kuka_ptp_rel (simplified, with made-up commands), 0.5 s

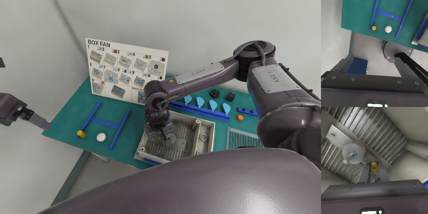R joints 78 31 -105 115 -75 -18 164, 341 -87 40, 0 0 -100, -16 99 0, 19. L joints 150 58 -136 121 -82 28 -62, 400 287 299, 0 -1 -100, -42 -91 0, 110. Torso joints 755. Base. Camera 121 -21 652, 51 -17 -85, -32 -95 0

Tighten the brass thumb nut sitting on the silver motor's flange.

R: PTP_REL {A1 -0.26, A2 0.08, A3 0.33, A4 -0.01, A5 -0.24, A6 -0.13, A7 2.79}
R: GRIP(34.4)
L: PTP_REL {A1 0.00, A2 -0.05, A3 0.02, A4 -0.03, A5 -0.01, A6 0.04, A7 0.00}
